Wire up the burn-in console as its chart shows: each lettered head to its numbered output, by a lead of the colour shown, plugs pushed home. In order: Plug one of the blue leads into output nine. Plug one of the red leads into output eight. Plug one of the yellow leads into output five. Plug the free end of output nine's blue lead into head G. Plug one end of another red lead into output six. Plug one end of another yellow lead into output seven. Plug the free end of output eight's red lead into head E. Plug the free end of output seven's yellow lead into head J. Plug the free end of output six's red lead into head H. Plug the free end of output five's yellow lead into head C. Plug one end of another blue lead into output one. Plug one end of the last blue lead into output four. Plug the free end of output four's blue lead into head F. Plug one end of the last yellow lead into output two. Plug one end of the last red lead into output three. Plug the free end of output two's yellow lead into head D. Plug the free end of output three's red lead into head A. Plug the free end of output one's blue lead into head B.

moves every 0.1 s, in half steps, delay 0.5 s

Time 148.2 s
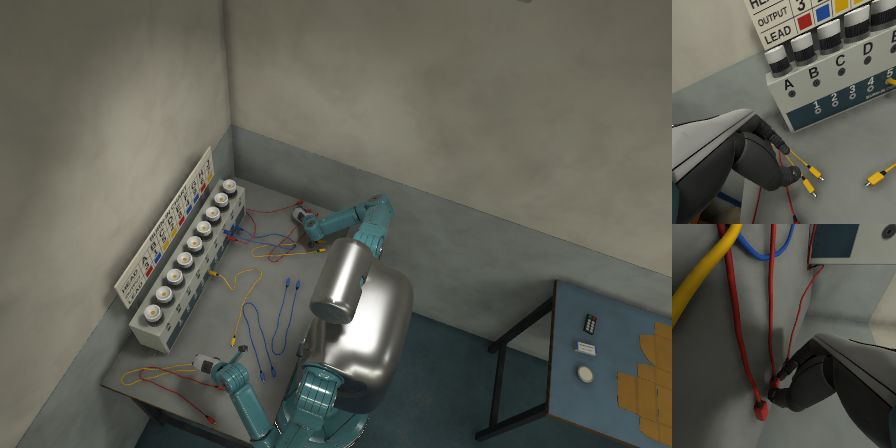C556 R526928544536564568412500547004t516532624i516560626m507544575e590853505 L451897366501594533599505484012t515472624i515434625m506456574e516886295

Rt504528488i505473487m500500497
R499486498m500500497
R499462498t504527488i504473486m500500497
R499432498499490498500m500500497e500420534
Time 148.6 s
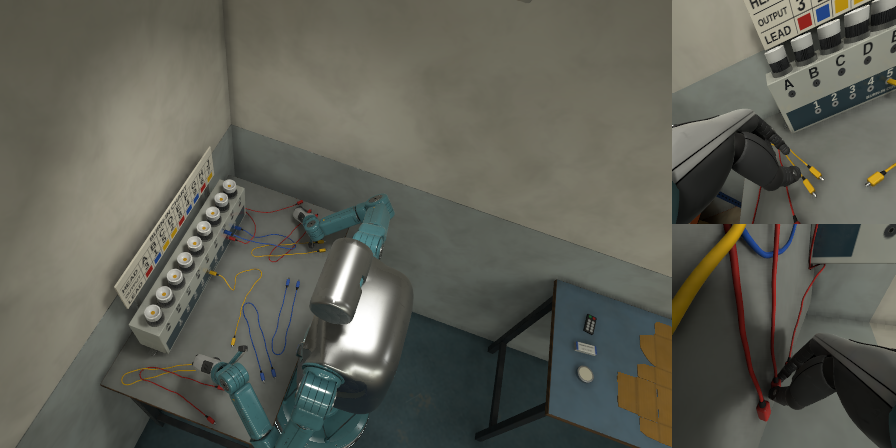C556 R526928543536564568412500547002t515533625i516557626m507544574e590853505 L451897366501594533599505484012t515472624i515434625m506456574e516886295

R498410494499474496500m500500497
R490412469498464492500
R473436435497458490500m500500497
R462462411497456490500
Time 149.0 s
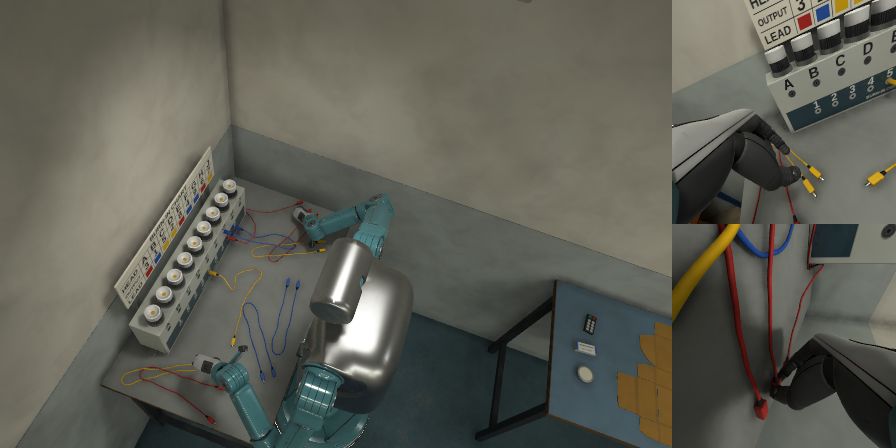C556 R526924543536564568412500547000t515535624i517556625m507544570e590851506 L451897366501595533599505484012t515472624i515434625m506456574e516886295

R457480402497456490500m500500497
R454490401500456492500
R450494402500456492500
R449498403500456492500m500501498
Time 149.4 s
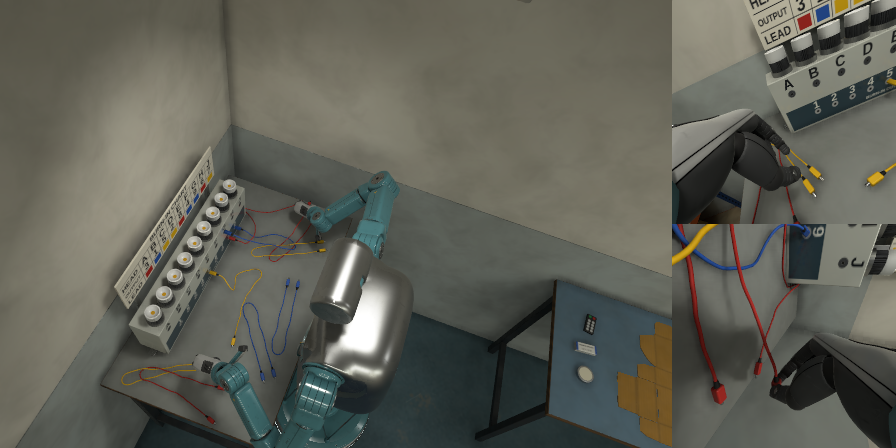C556 R523908537522564574403505525000t515535624i516556625m507544567e588827513 L451897366501595533599505484012t515472624i515434625m506456574e516886295

R445500404501456491500
R443502405501456491500
R440502408502456493500
R436504411504454492500
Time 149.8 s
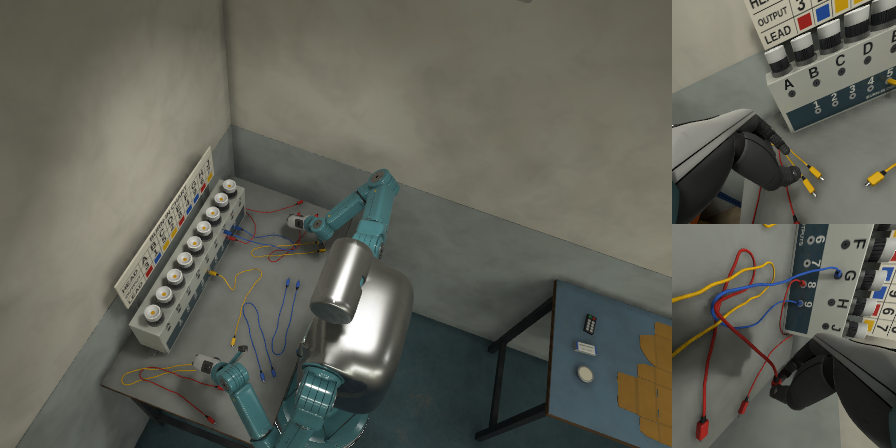C556 R513905516502564577401511494000t515535624i516556625m507544564e589831513 L451897366501595533599505484012t515472624i515434625m506456574e516886295

R435506413504454492500
R434506416504456492500
R431508419505456494500
R427510422506454494500
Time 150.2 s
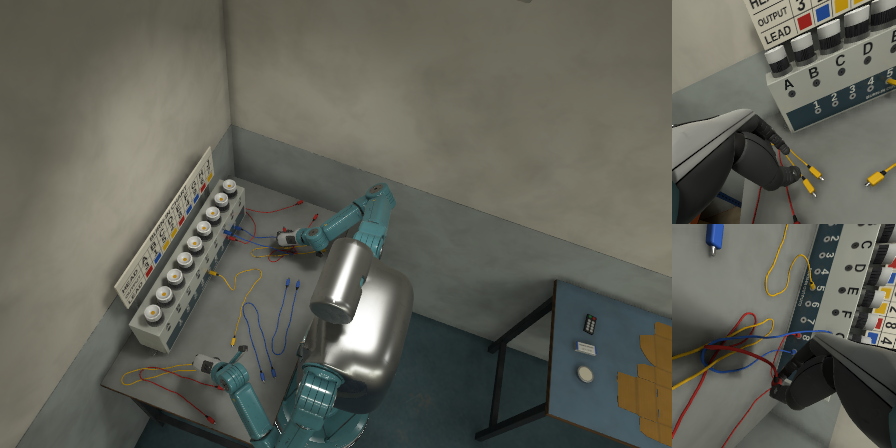C556 R500905497482563575409517463001t515535624i516556625m507545563e588847508 L451897366501595533599505484012t515472624i515434625m506456574e516886295

R424510425506454494500
R418514438506456494500
R409522457505456496500
R409530483505456496500
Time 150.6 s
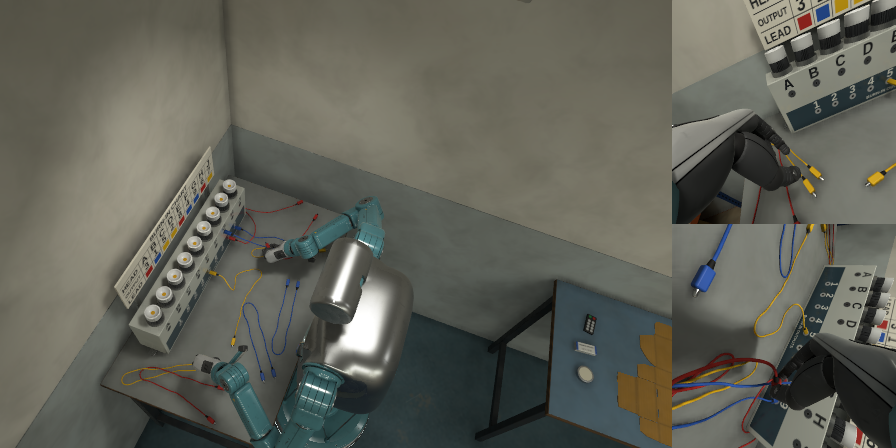C556 R486906479462562569426524437001t515535624i516556625m507545563e578861503 L451897366501595533599505484012t515472624i515434625m506456574e516886295

R413538509505458496500
R426536523506468498500
R443524524502484499500
R463512516500494500500
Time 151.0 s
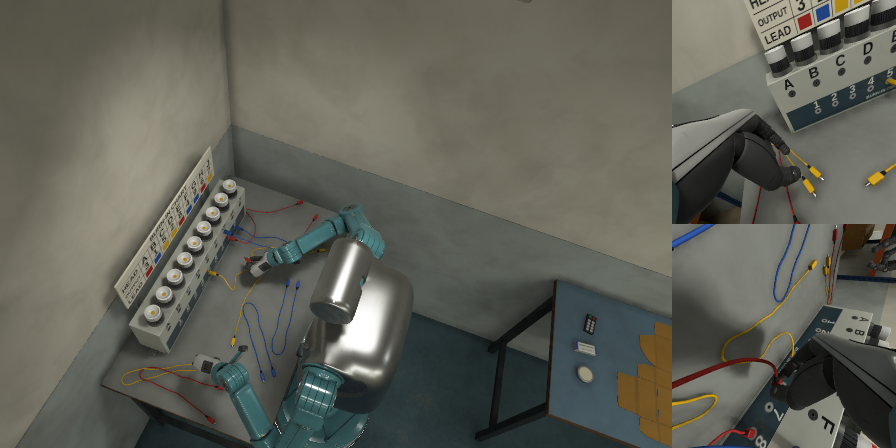C556 R465910464442561554454531417001t515535624i516556625m507545563e562867499 L451897366501595533599505484012t515472624i515434625m506456574e516886295

R480504509
R493504504
hold
hold
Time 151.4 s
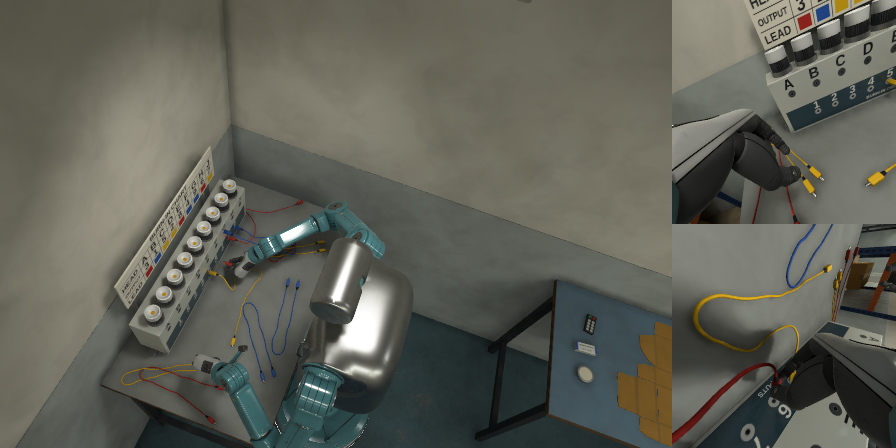C556 R450916468434560545471534411001t515535624i516556625m507545563e550863499 L451897366501595533599505484012t515472624i515434625m506456574e516886295

hold
R501502502t506531486i506469484
R499504503499500498500t506532485i506468483
R494504502i507468482
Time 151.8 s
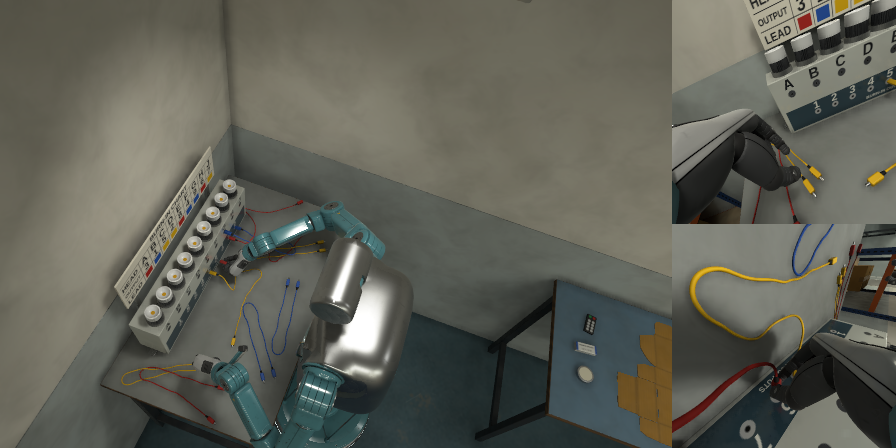C556 R448917468433560544471534411001t515535624i516556625m507545563e548863498 L451897366501594533599505484012t515472624i515434625m506456574e516886295

R490500501t506532484
R489500504
R489500504
R488498508
R487496512
R483494514
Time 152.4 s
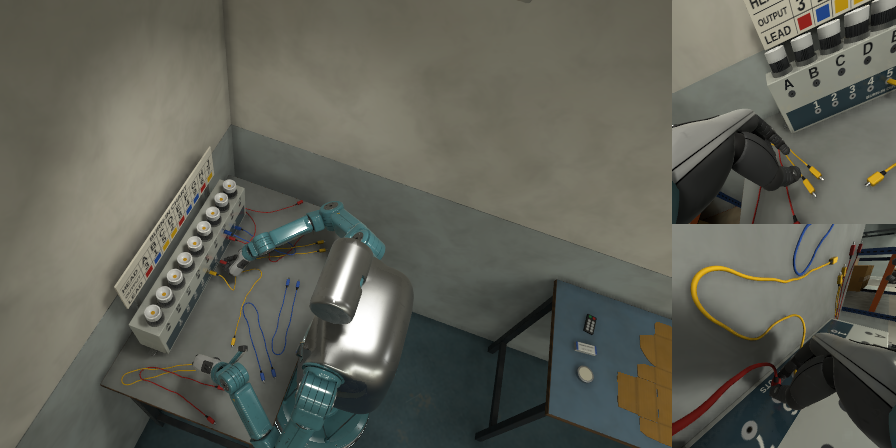C556 R448918469434561544471534410000t515535624i516556625m507545563e547863498 L451897366501595533599505484012t515472624i515434625m506456574e516886295

R480494517
R480496517
R478498517
R484502516
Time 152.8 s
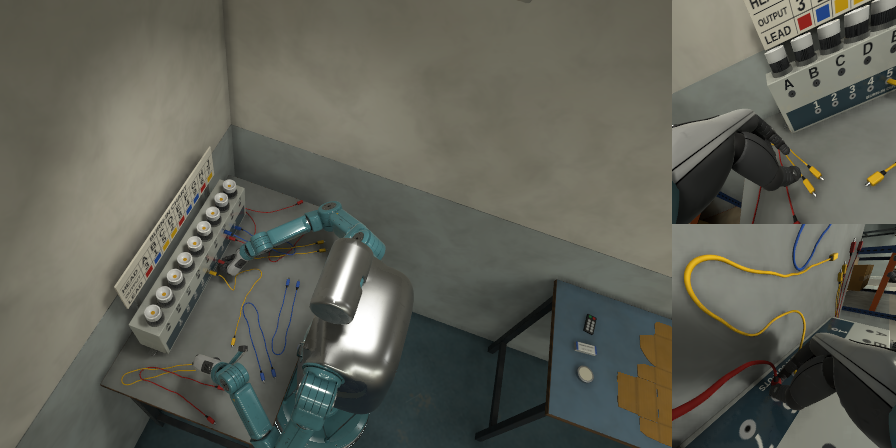C556 R446918469434561544472534410000t516535624i516556625m507545563e546863498 L451897366501594533599505484012t515472624i515434625m506456574e516886295

R486502515t502531485
R486502515
hold
hold
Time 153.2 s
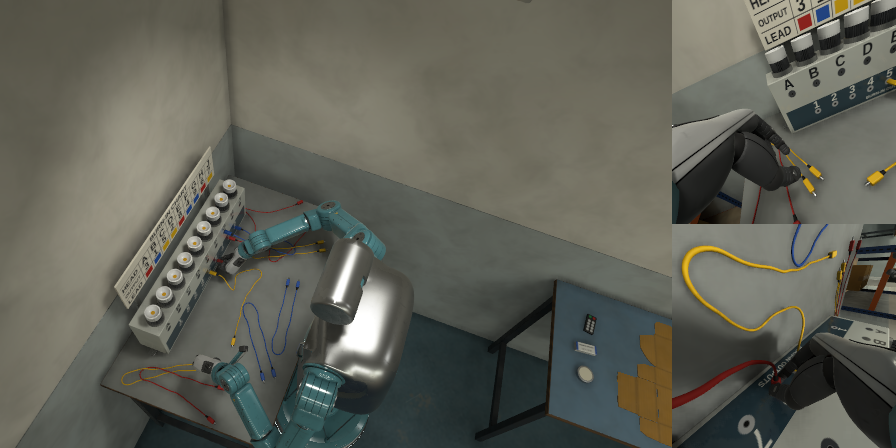C556 R444917470434562543472534410000t517536623i516557626m507545563e544862498 L451897366501594533599505484012t515472624i515434625m506456574e516886295

R492500509t501516494i503482493
R499500503500500500500t501500500i500499500
R499500503t500499500i500501500
R499500503t500499500i500501500
Rt500499499i500501499
Rt500498500i500502500
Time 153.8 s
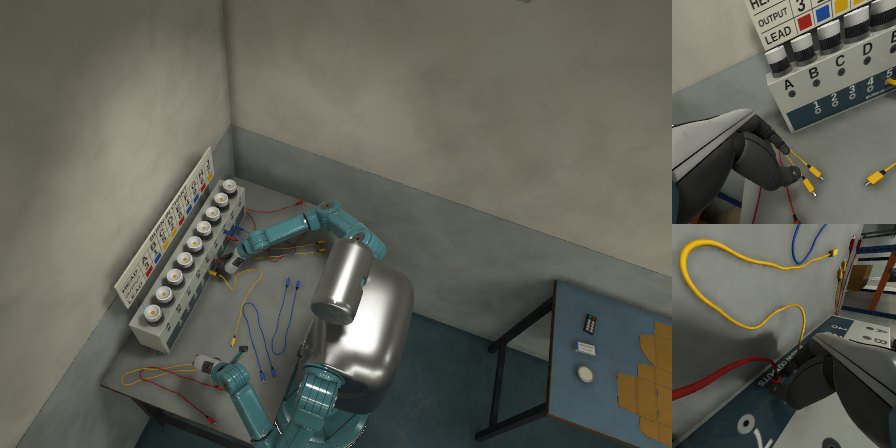C556 R444917470434561543472534410000t517536623i516557626m507545563e544862498 L451897366500594533599505484012t515472624i515434625m506456574e516886295

Rt499492500i499507499m500499504
R502498499t498494501i499508499
R516482491i499505500m500499508
R531464480500502500500i500501500m500500505
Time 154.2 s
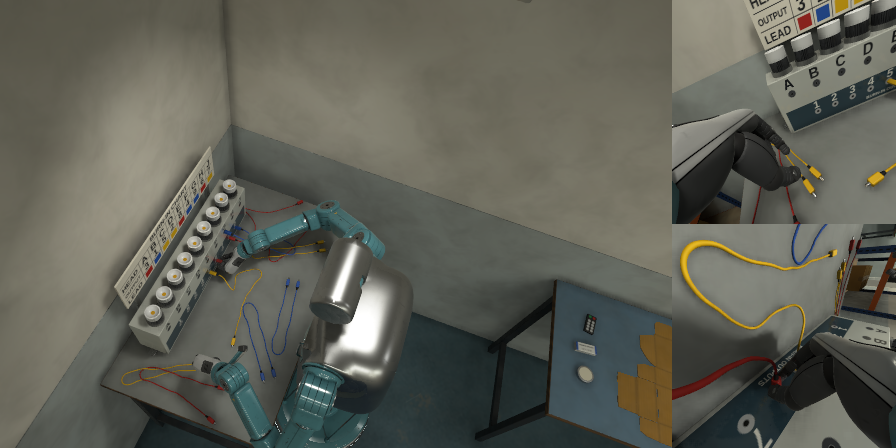C556 R444917470434561543472534410004t517534624i516560626m507545563e544862498 L451897366501594533599505484012t515472624i515434625m506456574e516886295

R543446470498514501500m499501504
R551436463496530501500m499500502
R554440466496544501500m500500502
R557452474495550504500m500500502
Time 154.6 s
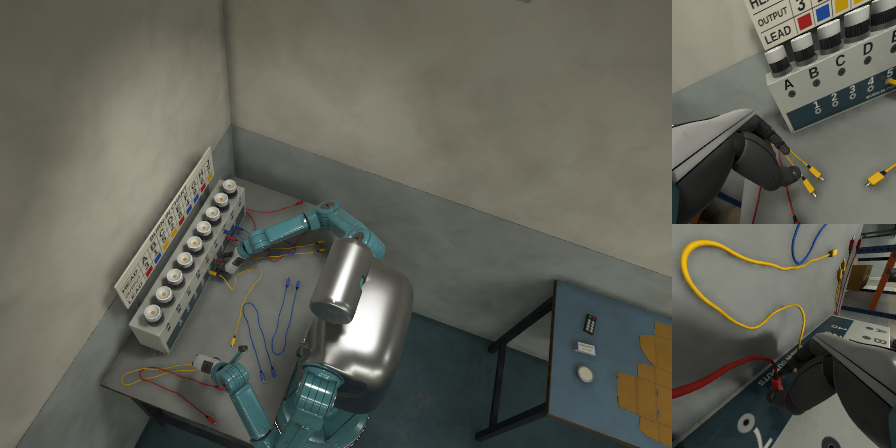C556 R445916469434561543472534410013t516528624i515567625m507544567e545862498 L451897366501594533599505484012t515472624i515434625m506456574e516886295

R562468489495554506500m500500502
R566478504495556506500m500500502
R570488516495556506500
R570494522495556506500
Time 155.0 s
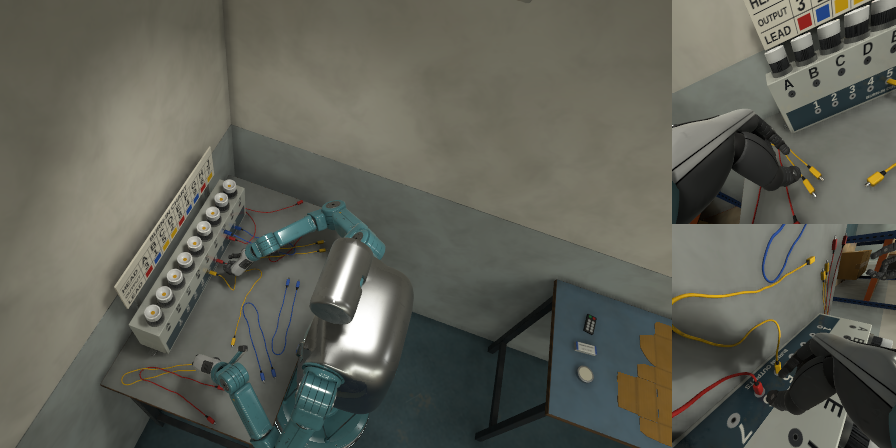C556 R456904463443562553456532416013t515527624i515567625m506544572e550864498 L451897366501594533599505484012t515472624i515434625m506456574e516886295

R567496527495554506500
R566496530497554505500
R565498532500554506500e519518486
R565500534500556506500
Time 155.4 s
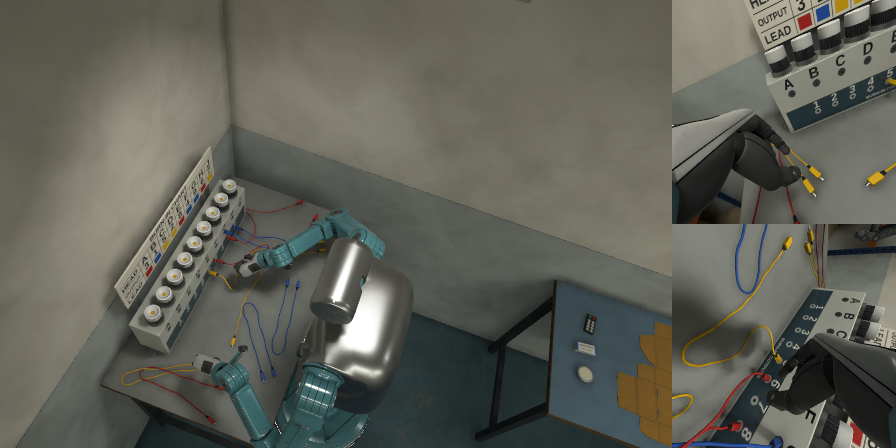C556 R470898464464563569426526438013t515527624i515567625m506543574e555871494 L451897366501594533599505484012t515472624i515434625m506456574e516886295

R564502538500556506500
R563502539500554506500
R561502542502554506500
R559502542502554506500e531528465
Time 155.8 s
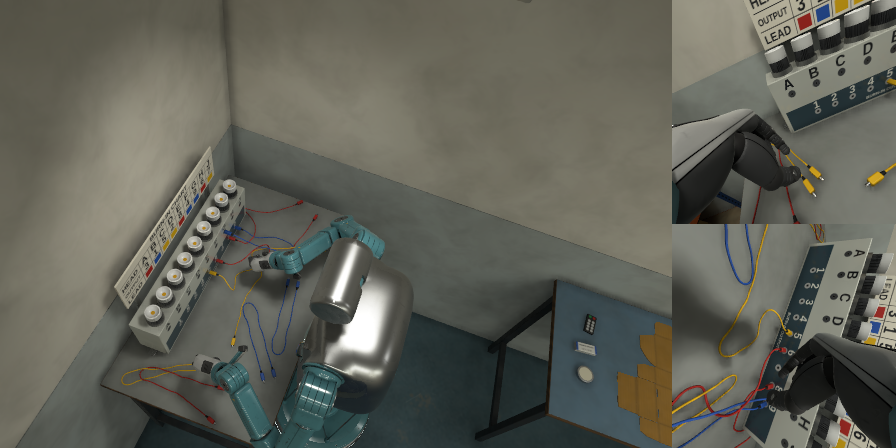C556 R485897470490564577407520470013t515527624i515567625m506544574e561875491 L451897366501594533599505484012t515472624i515434625m506456574e516886295

R558504545504554505500e549550428
R559506548504554505500e553556408
R560508550505554503500e544544413
R559508553505554503500e530532428
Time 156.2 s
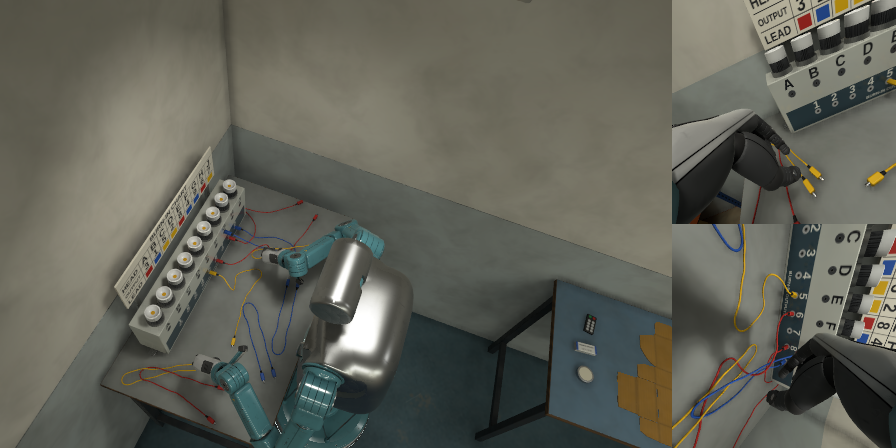C556 R501897479519564574402514513013t515527624i515567625m506544574e566878489 L451897366501594533599505484012t515472624i515434625m506456574e516886295

R557512553506554505500e519522442
R555516554508554504500e513518448
R553522555508554504500e504516446
R548530552507552502500e494518441
